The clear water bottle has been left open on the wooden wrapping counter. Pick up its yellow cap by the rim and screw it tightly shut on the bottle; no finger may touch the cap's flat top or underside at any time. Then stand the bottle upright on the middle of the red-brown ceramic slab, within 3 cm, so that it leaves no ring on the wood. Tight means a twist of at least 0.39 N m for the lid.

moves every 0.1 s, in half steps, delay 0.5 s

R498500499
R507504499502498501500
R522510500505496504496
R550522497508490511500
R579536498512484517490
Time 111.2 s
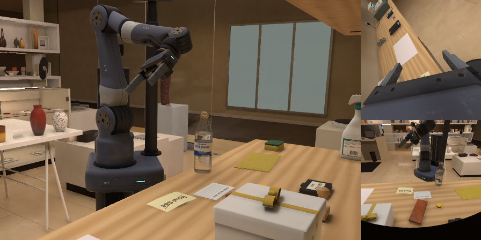C508 R467509489451560437438526574110e429452571

R597546496515480520500
R605550495516480521490
R605550493519480520500
R604550492519478520488
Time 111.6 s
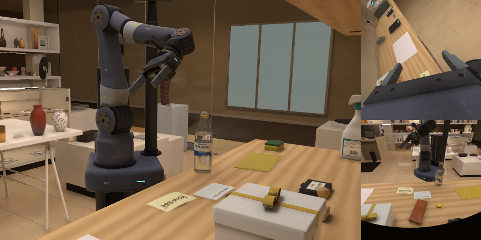C508 R471511489451561437436523573106e430452570

R604554492523476516500
R605558493531476508489
R603560494541476498500
R606566496552472489494
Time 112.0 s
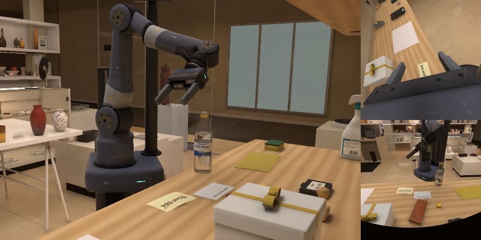C508 R492521488450560438424504565089e448453560

R607568498558470481500
R608570501561468474500
R603572503559468470500
R599576506555466469500
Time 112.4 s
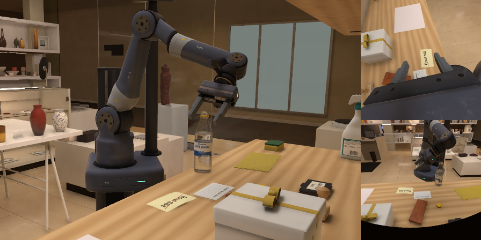C508 R515533486454568442415484550069e469459552

R589578509547466472500
R572578512536468475500
R548570516522474482500
R526560519512482488500
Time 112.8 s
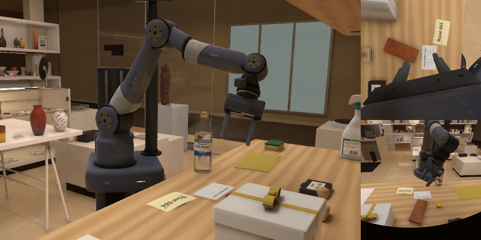C508 R539548487475592469404481522063e481467543

R510542520
R504526515501498498500
R500512509
hold
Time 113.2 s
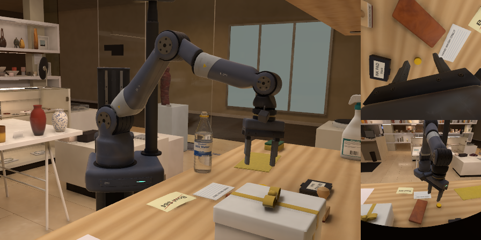C508 R557566489496600497400496494063e490477533

R497498501
hold
hold
hold
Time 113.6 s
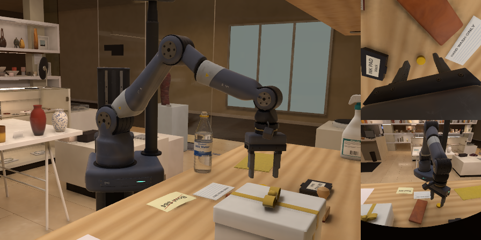C508 R559574492499600500401499488063e493481532

hold
R495496502
hold
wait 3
R499502502
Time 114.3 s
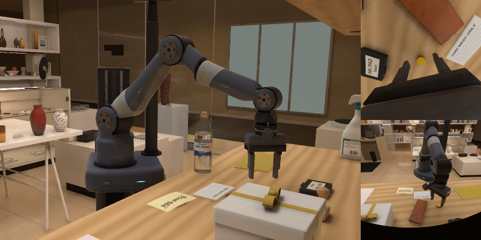C508 R559574493499600500401499489063e493481532

R498506504
R498508504
R498508504
R498508504
R500508504
R500506504
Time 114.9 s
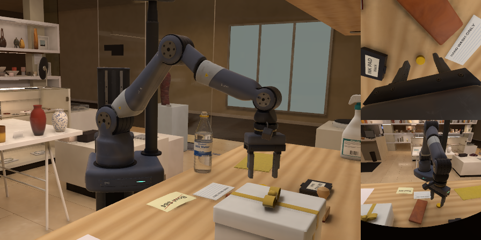C508 R559574493499600500401499489063e493480532

R500506504
R498506504
R497508505
R497508505
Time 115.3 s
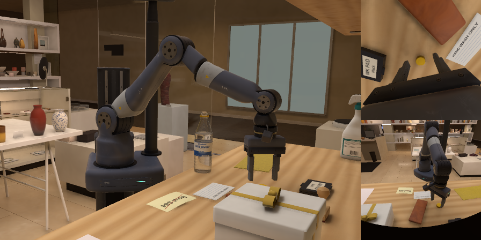C508 R559577493499600500401499489063e494481532

R500508504
R500506504
R499506506
R497508505
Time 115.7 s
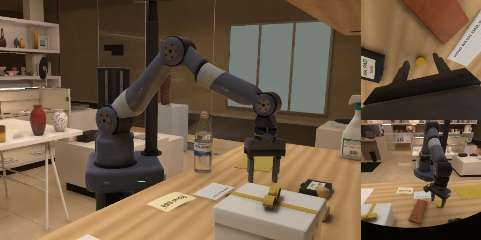C508 R559578494499600500401499489063e495482532

R497508505
R499508506
R499508506
R500506504
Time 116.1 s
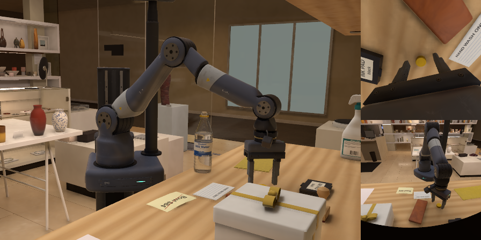C508 R560580495499600500401499489063e495482532

R498504504
R498504504
R498506504
R500506504
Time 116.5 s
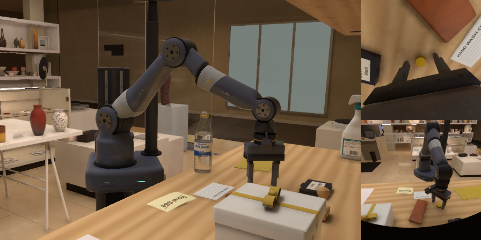C508 R560582496499600500401499489063e496482532

R499506506
R497504505
R498504504
R497498501
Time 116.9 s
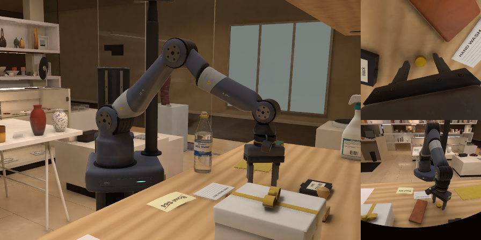C508 R560584497499600500401499489063e496483532

hold
hold
hold
hold
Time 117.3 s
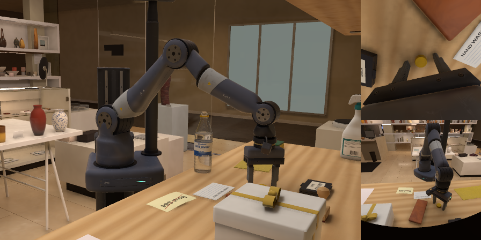C508 R560585498500600500401500489063e497483533

hold
R497494501
R497490501500500500460
R498490499500500500460
R498494499500500500460
R497498501500500500460
R499500502501500498460
R499498502501500498467
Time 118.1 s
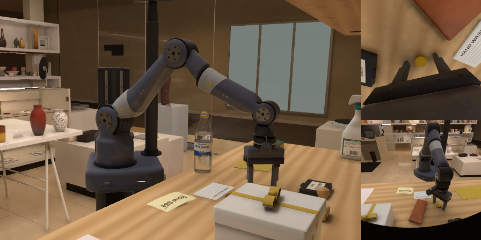C508 R560585498499600500401499489063e497483533

hold
hold
hold
hold
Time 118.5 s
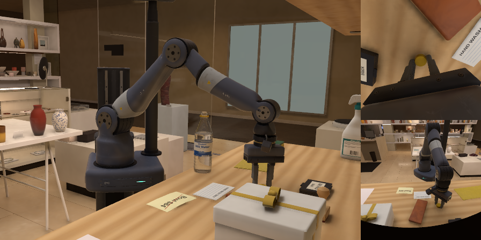C508 R560584498499600500401499489031e496483533

R497482501498496499500
R495462502498490499500
R489430510500484500500
R482406518500478500500
R474392527500474500500
R464394534499472502500
R458394542501470503500
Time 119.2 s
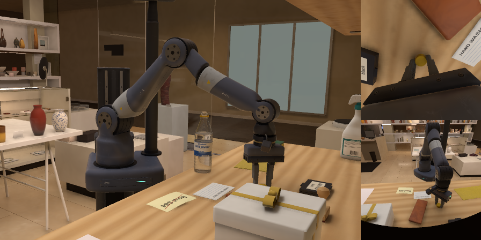C508 R560583498500600500401500488030e496482533

R452400548502470501500
R449404551500470500500
R444408555500468500500
R440414560502468501500
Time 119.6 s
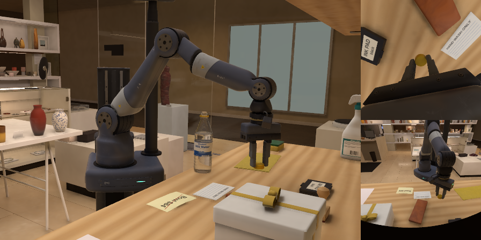C508 R557565501500600500404500472030e488473538

R436420564502466501500
R432430567499464502500
R430438571499464502500
R430454573502464501500
